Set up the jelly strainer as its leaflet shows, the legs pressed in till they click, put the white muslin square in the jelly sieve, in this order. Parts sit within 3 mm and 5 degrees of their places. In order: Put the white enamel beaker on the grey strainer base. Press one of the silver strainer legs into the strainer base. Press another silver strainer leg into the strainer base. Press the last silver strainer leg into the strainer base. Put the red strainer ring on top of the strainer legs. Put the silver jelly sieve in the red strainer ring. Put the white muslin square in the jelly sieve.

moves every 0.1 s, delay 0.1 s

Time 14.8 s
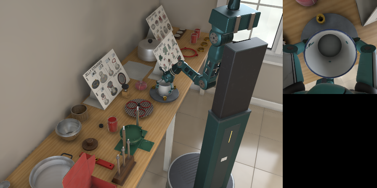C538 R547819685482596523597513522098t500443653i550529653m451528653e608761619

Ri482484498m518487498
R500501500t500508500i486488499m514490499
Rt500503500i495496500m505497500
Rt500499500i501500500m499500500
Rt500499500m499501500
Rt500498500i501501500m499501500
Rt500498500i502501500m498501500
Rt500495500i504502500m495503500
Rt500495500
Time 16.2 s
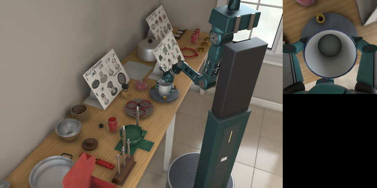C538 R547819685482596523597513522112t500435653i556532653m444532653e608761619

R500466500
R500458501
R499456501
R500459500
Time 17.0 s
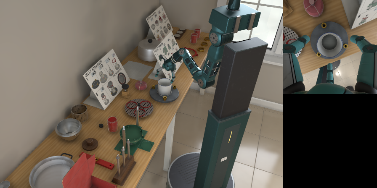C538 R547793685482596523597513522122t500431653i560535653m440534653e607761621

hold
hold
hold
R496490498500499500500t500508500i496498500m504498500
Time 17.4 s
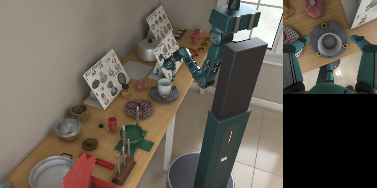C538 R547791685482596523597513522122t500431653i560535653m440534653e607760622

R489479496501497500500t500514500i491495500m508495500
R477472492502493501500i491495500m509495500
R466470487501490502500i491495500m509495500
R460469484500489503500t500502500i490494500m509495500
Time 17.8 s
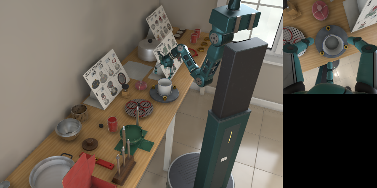C538 R541783682480595523595513529101t500444653i552530653m448530653e604760625

R458469483500489502500t500502500i490494500m510494500
R460470484500490502500t500505500i490494500m510494500
R463472485500490502500t500507500i490494500m510494500
R472479488500492501500t500509500i489494500m511494500
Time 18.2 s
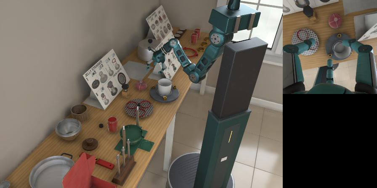C538 R524770675474594520589516543080t500448653i540523653m460523653e594756631

R481486490500495501500t500512500i489494500m511494500
R490494494t500512500i489494500m511493500
Rt500512500i489493500m511493500
Rt500512500i495497500m506497500
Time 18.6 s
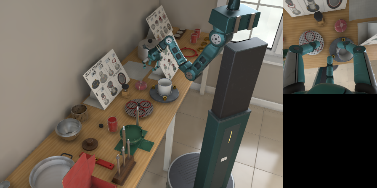C538 R517765671472594519586516548050t500462653i527516653m473516653e587754634

Rt500512500i495497500m505497500
Rt500503499i494497498m506497498
Rt500507497i487492495m513493495
Rt500502499i498499499m502499499
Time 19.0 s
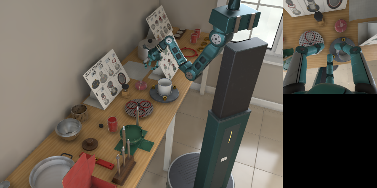C538 R517765672472594518586516548031t500473652i519511652m481511652e587754634

Rt500507499i495497498m505497498 B492500504
Rt500498501i506503502m494503502 B479500512
Rt500499501i502501501m498501501 B465499521
R502497494501499500500i505503502m495503502 B453499528
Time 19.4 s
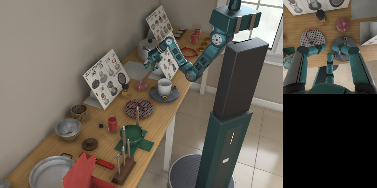C538 R517766663471594517585517551026t500476652i517510651m483510651e589754626

B444498532
Rt500501501 B439498534
R501499499 B438498535
B442498532
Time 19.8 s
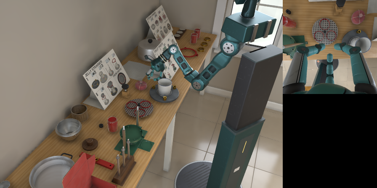C538 R522765629470594515579516560029t500477653i520511652m480511652e597754601

B449499529
B460499522
B474500515
R499501504 B489500507
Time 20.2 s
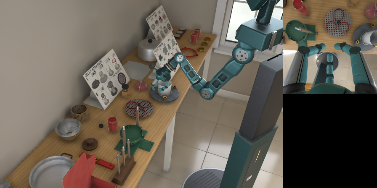C538 R528765607468594513575516565029t500477653i520511652m480511652e603754586

B500500506
B506500514
B509500527
R499500498 B512500539
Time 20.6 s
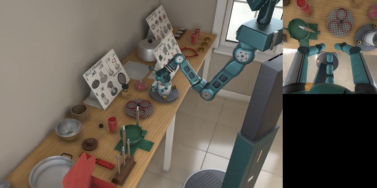C538 R526765605468594512573516567029t500477653i520511652m480511652e603754583

B515501549
B517501557
B520501565
R498501501 B522501571
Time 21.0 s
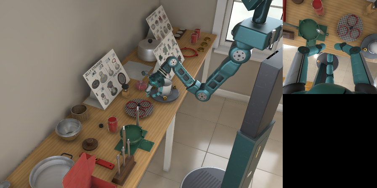C538 R515765590467594507562516577029t500477653i520512652m480511652e595754582

B524502577
B524502581
B525502582
B525502581
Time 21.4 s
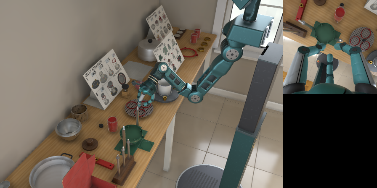C538 R502765567466594499543516589029t500477653i520512652m480511652e583754577

B525502581
B524502579
B523502574
B521501567
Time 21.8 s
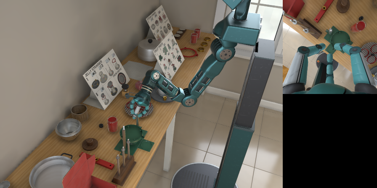C538 R495765540467594491521516596029t500477653i520512652m480511652e571754568

B519501560
R501500500 B516501552
B513501543
B510501532
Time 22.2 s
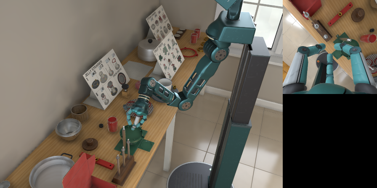C538 R493765519470594486504516599029t500477653i520512652m480511652e562754559

R501499501 B507500521
B503500510
R500500502
hold
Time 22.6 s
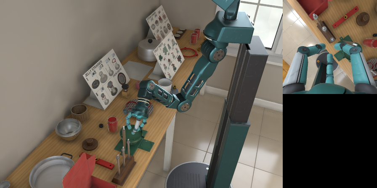C538 R493765514470594485500516599029t500477653i520512652m480511652e561754557

hold
hold
hold
R492503498503497496500
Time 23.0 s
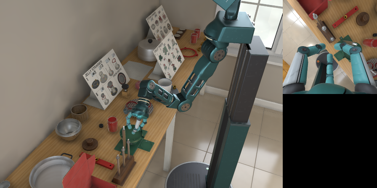C538 R494765515470594484500516599029t500477653i520512652m480511652e561754557

R486506496506494491500
R483507495507493488500
R485506495508494487500
R487504496508496487500
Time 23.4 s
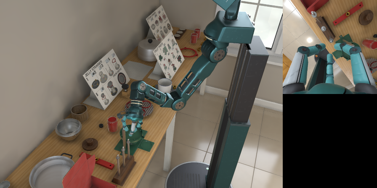C538 R488768513486599492493507600029t500477653i520512652m480511652e549746553

R490504497507497488500
R495506499505498491500
R498509500503499495500
R499508500
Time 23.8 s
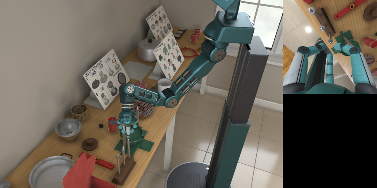C538 R486770513499600500490500600029t500477653i520512652m480511652e542740550

R499505500
R500502500
hold
hold
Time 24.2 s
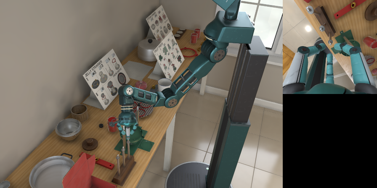C538 R486772513500600500490500600029t500477653i520512652m480511652e541740550

hold
R500509501
R501518502500500499500
R501524503
R500525502
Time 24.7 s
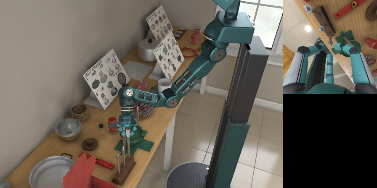C538 R486777513501600500490500600029t500477653i520512652m480511652e543741551

R500526501
R501526500
R500526500
R500525500
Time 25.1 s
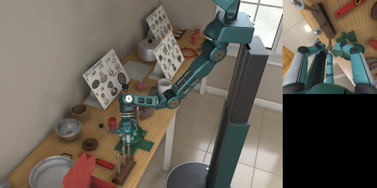C538 R486788513501600500490500600029t500477653i520512652m480511652e545743552

R500521500
R501515500
R500507500
R500502500
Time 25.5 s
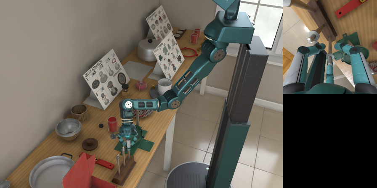C538 R486795513501600500490500600029t500477653i520512652m480511652e546744552

hold
hold
Rt500506500i496498500m504498500
hold
Rt500506500i496498500m504498500
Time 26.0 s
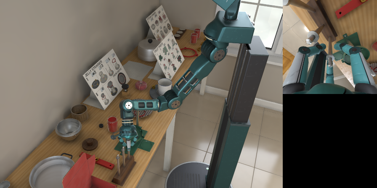C538 R486796513501600500490500600025t500480653i518511652m482510652e546744552

Rt500506500i496498500m504498500
Rt500506500i496498500m504498500
Rt500506500i496498500m504497500
Rt500506500i496498500m504497500
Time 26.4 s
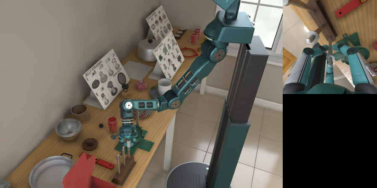C538 R486796513501600500490500600013t500488653i514508652m486508653e546744552

Rt500506500i496497500m504497500
Rt500505497i495497497m505497497
Rt500513492i483490489m517490489
Rt500521486i474485480m526485480
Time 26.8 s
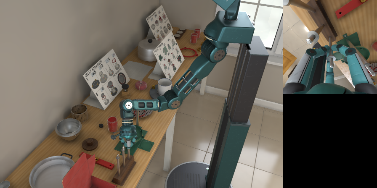C538 R486796513501600500490500600007t500491653i512507653m489507653e546744552

Rt500523484i471483477m529484477
Rt500522485
hold
R500494500t500521486
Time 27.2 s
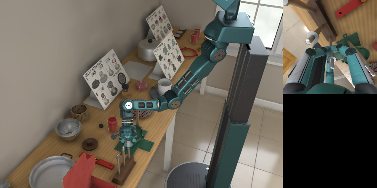C538 R486796513501600500490500600004t500493651i511506652m490506652e546744552

R500484500
R499473500
R499466500
R495464505499502503500
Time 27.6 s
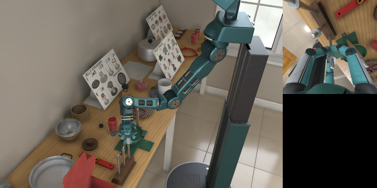C538 R486786513500600500490500600004t500493651i511506652m490506652e545743551

R486464514497506506500
R479467523495510509500
R475472530494512512500
R477478536495513512500
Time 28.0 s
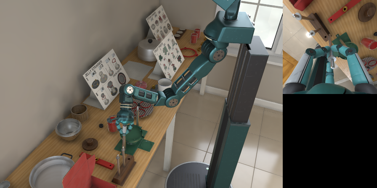C538 R479774520490599495500505600004t500493651i511506652m490506652e544743554

R481481540496514512500
R487483544496515511500
R494486549496516509500
R502488552497516507500
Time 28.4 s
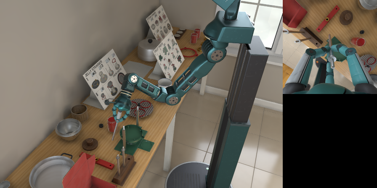C538 R471765540471595492522514596004t500493651i511506652m490506652e548747565

R511491553498516505500i471484477m529485478
R518493552499516503500i471484477m529485478
R523495550500515501500i471484477m529485478
R527496548500515500500i471485478m529485478
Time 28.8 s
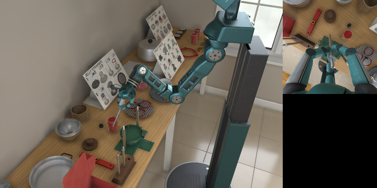C538 R476762559465593496540518590004t500493651i511506652m490506652e554751571

R529498547499515499500i471485478m529485478
R531499547500515498500t500520487i471485477m529485478
R531499546500514497500i471485477m529485478
R531498546500515498500i471485477m529485478
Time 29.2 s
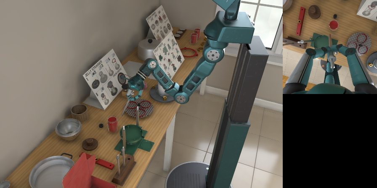C538 R490761582466594504560519578004t500493651i511506652m490506652e565756578

R531499546500515498500i471485478m529486478
R531499546500515498500i471485478m529486478
R531499547500515498500i471485478m529486478
R530498547501515498500i471485477m529486478
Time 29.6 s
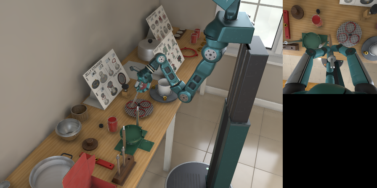C538 R501761599469595509574518565004t500493651i511506652m490506652e571757582

R531498547501515498500i471485477m529486478
R531498546501515499500i471485477m529486478
R532498545501515499500i471485477m529486478
R533497545501515499500i470485477m529486478
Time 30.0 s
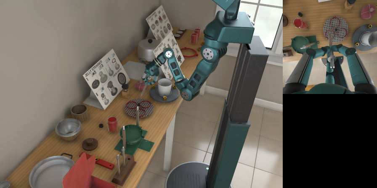C538 R514760619473595516587517547004t500493651i511506652m490506652e576757587

R533497545501515499500i470485477m529486478
R533497545501515498500i470485477m529486478
R533497545501515498500i470485477m529486478
R533497544500515498500i470485477m529486477
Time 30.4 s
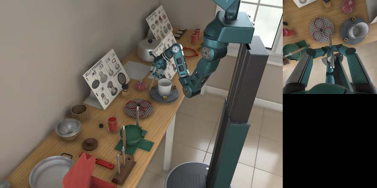C538 R528759638478595522595515528004t500493651i511506652m490506652e579757593

R533498544499515498500i470485477m529486477
R533498545499515498500i470485477m529486478
R533498546498514498500i470485477m529486478
R533499546496514497500i470485477m529486478
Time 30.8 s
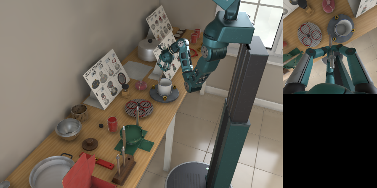C538 R542758657485596523599513506004t500493651i511506652m490506651e582754601

R532500546494514497500i470485477m529486478
R530503547493514497500i470485477m529487478
R529505547492514497500i470485477m529487478
R528510547491513496500i470486477m530487478
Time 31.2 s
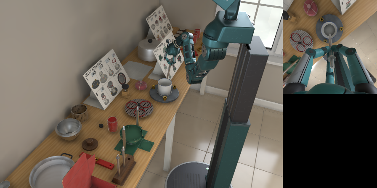C538 R555759676493599516599509485004t500493651i511506652m490506651e586748614

R527516545491513497500i470486477m530487478
R523526539491511497500i470486477m530487478
R518537529493508498500i470486477m530487478
R510541518496505499500i470486477m530487478
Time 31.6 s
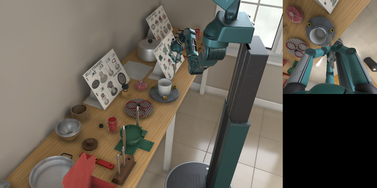C538 R565767694499600502595501468004t500493651i511506652m490506651e589739626

R504538508i470486477m530487478
R500529502i470486477m530487478
R499520499i470486477m530487478
R499512499i470486477m530487478
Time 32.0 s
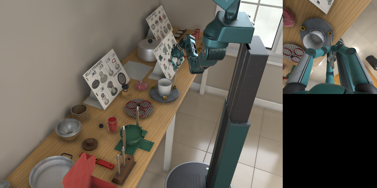C538 R568782697500600499594500465004t500493651i511506652m490506651e590738627

R500507499i470486477m530487478
R500503500i470486477m530487478
R500501500i469486477m530487478
Ri469486477m530487478
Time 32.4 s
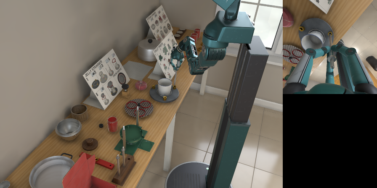C538 R568784697500600500594500465004t500493651i511506652m490506651e590739626

Rt500520488i469486477m530487478
Ri469486477m530487478
R499502500500500499500i469486476m530487477
R497505500499500498500i469486476m530487477
R497508500499500497500i469486476m530487477
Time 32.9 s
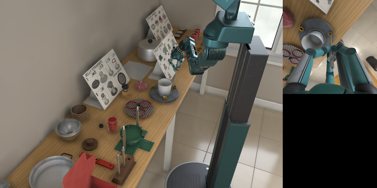C538 R567785697500600500594500465004t500493652i511506652m490506651e590739626

R498509500i469486476m530487477
R499510500i469486476m530487477
R500509500i469486476m530488477
R501506500i469486476m530488477
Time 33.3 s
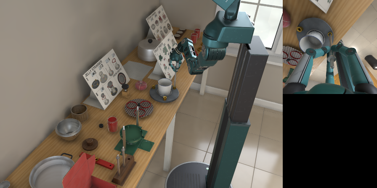C538 R566789697503600499594497465004t500493652i511506652m490506651e589739626

R501503500i469486476m530488478
Ri469486476m530488478
Rt500519488i469486476m530488478
Ri469486476m530488478
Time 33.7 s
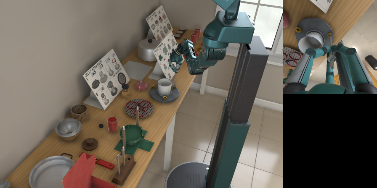C538 R567791697503600499594497465004t500493652i511506652m490506651e589739626

R500502499i469486476m530488478
R500507499i469486476m530488478
R500511500i469486476m530488478
R500512500i469486476m530488478
R500510500i469486477m530488478
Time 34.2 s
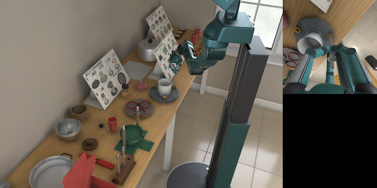C538 R567793697503600499594497465004t500493652i511506651m490506651e589739626

R500512498i470486477m530488478
R500513498i469486477m530488478
Rt500522486i472484479m527484479
R500510499
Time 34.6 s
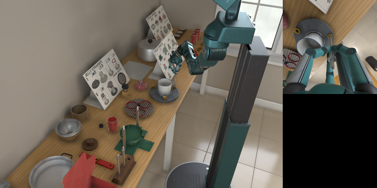C538 R567794697503600500594498465004t500493651i511506651m490506651e589739626

R500505499
R500501499
R500498499
R500497499
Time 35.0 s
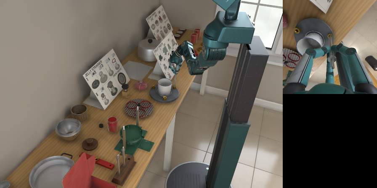C538 R567793697503600499594497465004t500493651i511506652m490506651e589739626

hold
hold
R500499500t500517490i478487485m522487485
R500501500t500506497i492495496m508495496
Rt500499500i501500500m499500500
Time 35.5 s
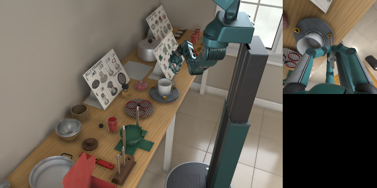C538 R567793697503600499594497465005t500493652i511506652m490506651e589739626

R500499499
R499490500
R499479500t500500499i500500499m500500499
R500467500t500495499i503502499m496502499
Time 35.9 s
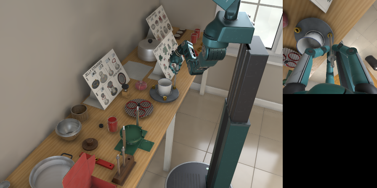C538 R567792697503600499594497465009t500491652i514508653m488507652e589739626

R500462499t500487500i509505499m490506499
R500466500t500487500i509505499m490506499
R500479499t500491501i505503500m494504501
R500491500t500497501i500500501m500500501
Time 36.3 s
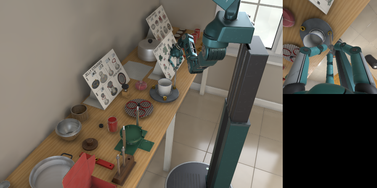C538 R566778697503600500594497465029t500480652i521512652m480512651e589737628

R500497500i497498501
hold
hold
R496495490502497500500
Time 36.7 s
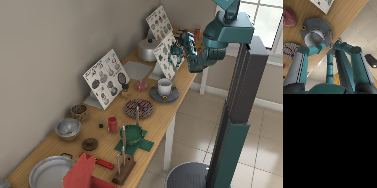C538 R566776697503600499594497465031t500477653i521512653m479512652e589737629

R490490478505494501500
R483491463507489502500
R479494452509486503500
R477498446509484503500
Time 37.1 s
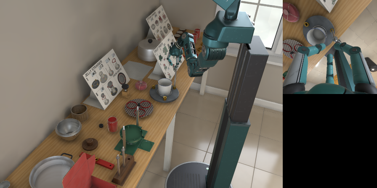C538 R563773689501600506596500473030t500477653i520512653m480512652e588743622

R477500444508484503500
R477502445508483502500
R478502446507483502500
R477502445505483502500
